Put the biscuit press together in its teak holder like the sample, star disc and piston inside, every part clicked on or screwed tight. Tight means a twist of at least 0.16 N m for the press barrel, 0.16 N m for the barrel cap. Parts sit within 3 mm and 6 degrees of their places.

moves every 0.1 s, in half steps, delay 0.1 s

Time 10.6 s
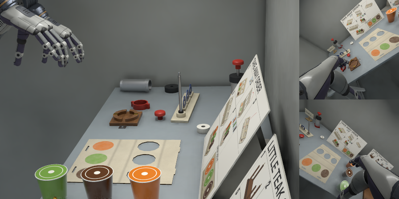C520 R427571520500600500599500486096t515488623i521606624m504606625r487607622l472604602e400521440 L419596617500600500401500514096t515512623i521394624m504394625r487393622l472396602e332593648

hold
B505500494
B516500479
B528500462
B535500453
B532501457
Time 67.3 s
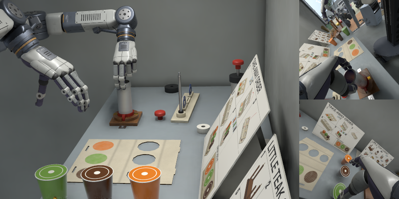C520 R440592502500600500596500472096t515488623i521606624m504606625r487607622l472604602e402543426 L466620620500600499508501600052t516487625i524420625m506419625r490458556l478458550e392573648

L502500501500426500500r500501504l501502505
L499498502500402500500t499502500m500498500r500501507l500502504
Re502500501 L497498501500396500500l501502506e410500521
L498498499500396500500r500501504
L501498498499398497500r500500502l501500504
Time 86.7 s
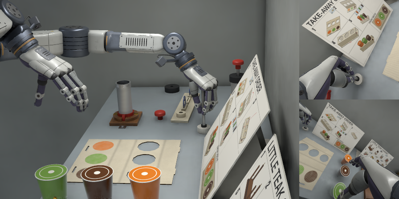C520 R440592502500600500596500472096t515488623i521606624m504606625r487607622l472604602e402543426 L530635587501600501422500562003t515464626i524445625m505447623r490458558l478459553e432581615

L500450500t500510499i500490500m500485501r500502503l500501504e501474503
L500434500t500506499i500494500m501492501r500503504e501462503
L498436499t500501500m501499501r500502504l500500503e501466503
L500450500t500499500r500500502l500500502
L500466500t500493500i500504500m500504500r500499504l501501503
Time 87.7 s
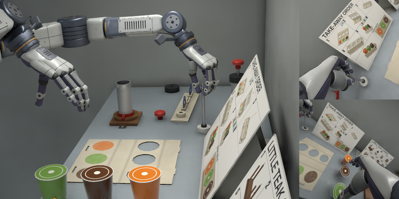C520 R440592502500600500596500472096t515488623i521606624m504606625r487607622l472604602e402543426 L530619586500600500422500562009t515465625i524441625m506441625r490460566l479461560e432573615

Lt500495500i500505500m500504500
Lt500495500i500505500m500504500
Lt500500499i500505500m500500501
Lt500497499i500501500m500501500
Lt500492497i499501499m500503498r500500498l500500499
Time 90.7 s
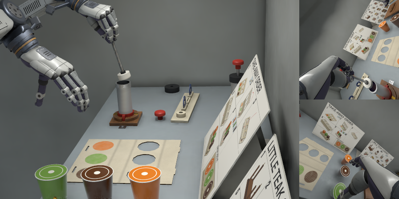C520 R440592502500600500596500472096t515488623i521606624m504606625r487607622l472604602e403544426 L460582619540592501428530563001t515460625i524445626m506444625r490458558l478460554e353578653

hold
hold
hold
hold
hold
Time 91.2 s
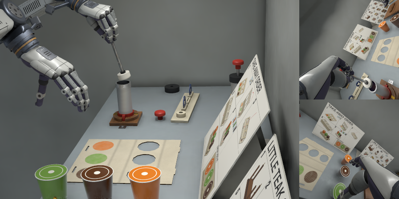C520 R440592502500600500596500472096t515488623i521606624m504606625r487607622l472604602e403544426 L460582619539592501428530563001t515460625i524445626m506444625r490458558l478460554e353578653

hold
hold
hold
hold
hold
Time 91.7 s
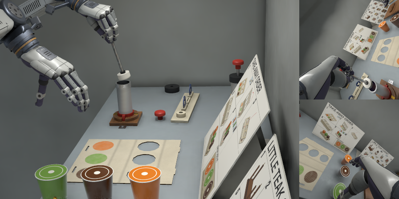C520 R440592502500600500596500472096t515488623i521606624m504606625r487607622l472604602e403544426 L460582619539592501428530563001t515460625i524445626m506444625r490458558l478460554e353578653

hold
hold
hold
hold
hold
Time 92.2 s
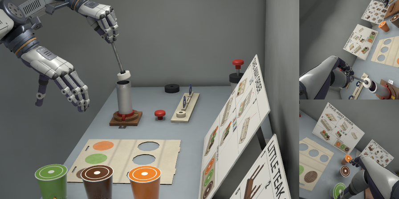C520 R440592502500600500596500472096t515488623i521606624m504606625r487607622l472604602e403544426 L460582619539592501428530563001t515460625i524445626m506444625r490458558l478460554e353578653

L497500501501500498500
L493508501503498495500
L491518500504498493500
L491520500
L494516499
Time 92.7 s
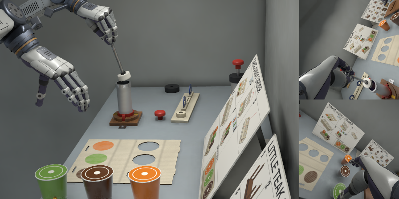C520 R440592502500600500596500472096t515488623i521606624m504606625r487607622l472604602e403544426 L459584619542591503429531563001t515460625i524445626m506444625r490458558l478460554e349579652

L494508499
L489502499
L488500498
L491498500500500504500
L508496502499500518500
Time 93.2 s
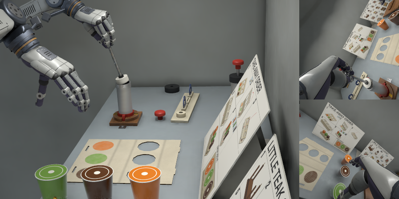C520 R440592502500600500596500472096t515488623i521606624m504606625r487607622l472604602e403544426 L456586619542591503429531563001t515460625i524445626m506444625r490458558l478460554e347580652

L528494504497500530500
L540496502495500538500
L542500503495498538500
L539502503497500539500
L537504504497500535500
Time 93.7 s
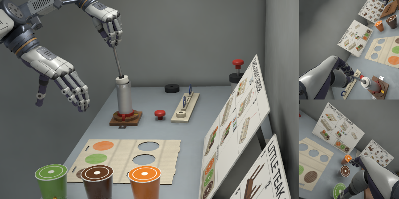C520 R440592502500600500596500472096t515488623i521606624m504606625r487607622l472604602e403544426 L463586620512599500422510562000t515460625i524445626m506444625r490458558l478460554e368573653

L526508503497500526500
L515510502498500515500
L506510501501500507500
hold
hold
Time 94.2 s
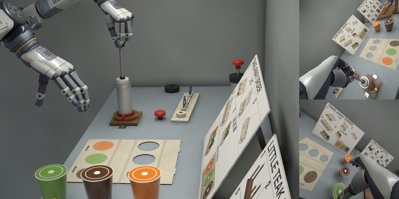C520 R440592502500600500596500472096t515488623i521606624m504606625r487607622l472604602e403544426 L467586620499600498421501562000t515460625i524446625m506444625r490458558l478460554e377571652

hold
L499526502
L499546502
L497568501503500499500
L498580499
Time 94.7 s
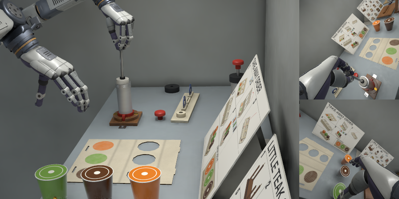C520 R440592502500600500596500472096t515488623i521606624m504606625r487607622l472604602e403544426 L467591620499600498421500562000t515460625i524446625m506445624r490458558l478460554e375572652

L500586500503500499500
L500582500
L500568500
L498548499
L498536499501500498500
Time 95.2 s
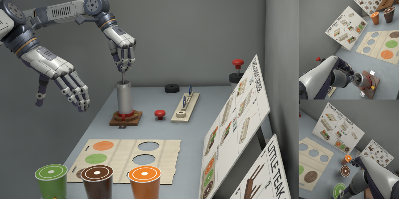C520 R440592502500600500596500472096t515488623i521606624m504606625r487607622l472604602e403544426 L467611620499600500421500562000t515460625i524445625m506445625r490458558l478460554e371571653

Re502500501 L498530499e495506502
L500518500
hold
L500500500
L498500499
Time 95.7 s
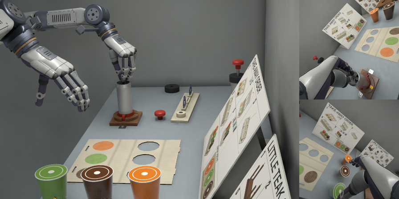C520 R440592502500600500596500472096t515488623i521606624m504606625r487607622l472604602e403544426 L467615620500600500421500562000t515460625i524445625m506445625r490458558l478460554e370572653

hold
hold
L500500500t501495498i499502499m500501499
Lt500500499i499498500m500498500r500500502l501500502
Lt500507500i500494500m500494501r500503504l501501504
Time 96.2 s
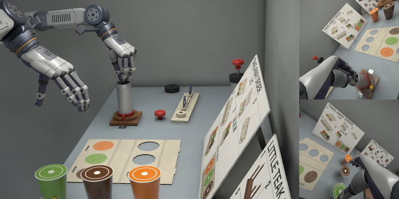C520 R440592502500600500596500472096t515488623i521606624m504606625r487607622l472604602e403544426 L467615620500600500421500562001t515460624i524444626m506444625r490458559l478460554e370572653

Lt500509500i500493500m500494501r500502506l500501503
Lm501495500
Lr500499503l500500502
Lt500501500m500499500r500500502
Lr500500501
Ll500500501
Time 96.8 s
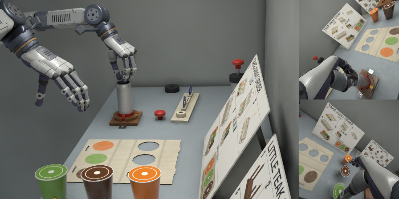C520 R440592502500600500596500472096t515488623i521606624m504606625r487607622l472604602e403544426 L467615620500600500421500562017t515469624i524437626m506437625r490460566l478461559e370572653

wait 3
L500490500t500507500i500493500m500493500
L500470500
L500456500i500495500m500495500
L500454500
L500464500
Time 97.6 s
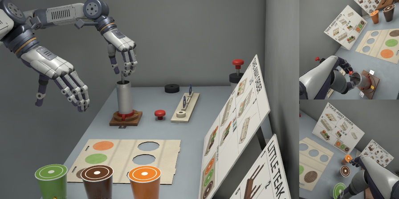C520 R440592502500600500596500472096t515488623i521606624m504606625r487607622l472604602e403544426 L467607620500600500421500562030t515476624i524431626m506431625r490460566l478461559e371572653

hold
hold
hold
L511494517502494496500t500505500i500495500m500495500
L525488537505488496500t500517500i500483500m500483500
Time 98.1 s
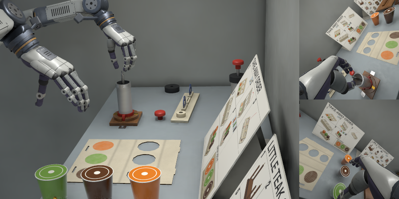C520 R440592502500600500596500472096t515488623i521606624m504606625r487607622l472604602e403544426 L468605621501600501421500561032t515477624i524430626m506429625r490460566l478461559e371572653

L540496561510480494500t500521500i500479500m500479500
L551512576513476493500
L556526586514472492500
L557536587516472491500
L556540586516472491500
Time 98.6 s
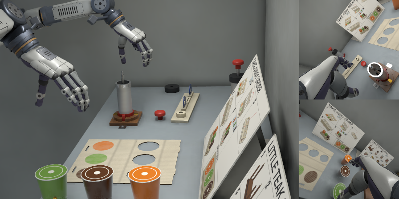C520 R440592502500600500596500472096t515488623i521606624m504606625r487607622l472604602e403544426 L482610642506599513409500541074t515498624i524409626m506409625r490460566l478461559e376571652

L555544583517472494500
L555546583517470494500
L556550581517472494500
L556552581519472495500
L554554580518472496500
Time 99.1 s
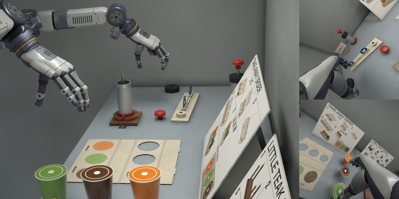C520 R440592502500600500596500472096t515488623i521606624m504606625r487607622l472604602e403544426 L495621664505596529401500517074t515498624i524409626m506409625r490460566l478461559e387572649

L554556580518470496500
L555558578518472496500
L553558573519472499500e579514461
L549556568518474501500
L539544554514480499500
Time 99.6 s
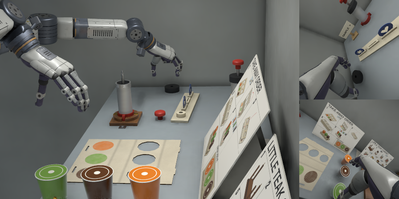C520 R440592502500600500596500472096t515488623i521606624m504606625r487607622l472604602e403544426 L508635683497591542400500493074t515498624i524409626m506409625r490460566l478461559e406576641

L525536534510486499500
L513520518507492499500
L506510510
hold
hold
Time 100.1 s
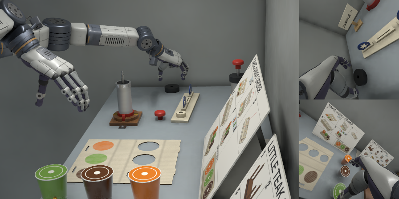C520 R440592502500600500596500472096t515488623i521606624m504606625r487607622l472604602e403544426 L510639687495589545401500488074t515498624i524409626m506409625r490460566l478461559e414579635

hold
hold
L501516503500498500500
L500534504
L500544504
L501542507t500495500i500504500m500505500
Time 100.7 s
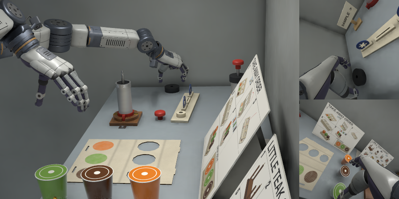C520 R440592502500600500596500472096t515488623i521606624m504606625r487607622l472604602e403544426 L510644687494589545401500488074t515498624i524409626m506409625r490460566l478461559e415582633

L499534506
L501524503t500495500i500504500m500505500
L499512502t500495500i500504500m500505500
Li500504500m500505500
Lt500496500i500504500m500505500
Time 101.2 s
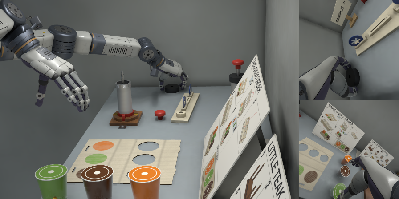C520 R440592502500600500596500472096t515488623i521606624m504606625r487607622l472604602e403544426 L510650688495589545401500488061t515491624i524414626m506416625r490460566l478461559e417585631

Lt500496500i500505500m500505500
Lt500496500m500505500
Lt500501500i500505500m500500499
Li500505500m500499500
Lt500497500i500501500m500502500
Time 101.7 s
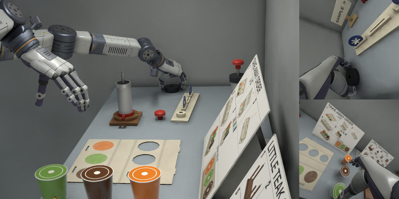C520 R440592502500600500596500472096t515488623i521606624m504606625r487607622l472604602e403544426 L510650688495589545401500488056t515491624i524420626m506419625r490460566l478461559e417585631

Lt500490499i500502499m500505499r500499499l501500499
L497492496t501484498i499505499m500508498r500500497l501500497
L494476490t501484498i499506499
L486458476503500499500t501485499i499508500m500509499r500500497l501500497
L473446458504500497500r500500497
L463438443505500496500l500500498
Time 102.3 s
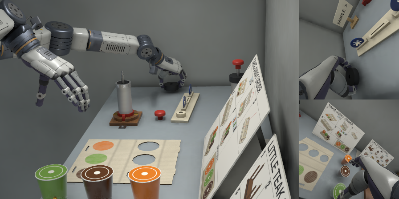C520 R440592502500600500596500472096t515488623i521606624m504606625r487607622l472604602e403544426 L508644685495588546401501488053t515488624i524420625m506420625r491460562l479460556e409579638

L457432433506500494500t500484498r500500497l500500498
L454430426506500494500
L452430421506502494500m500508498r499499497l500499498
L452430421506502497500
L451432420506500497500
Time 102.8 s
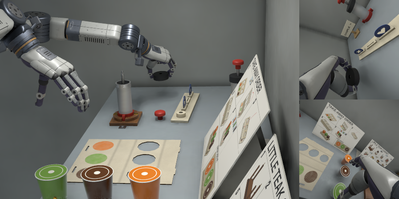C520 R440592502500600500596500472096t515488623i521606624m504606625r487607622l472604602e403544426 L497627667500586551401507489053t515488624i524420626m506421626r490460558l479460553e390573648

L451434418506500497500r500499499l500499499
L451436418506500497500
L450438417506500497500
L448440416506500497500r500499499
L449442415506500497500
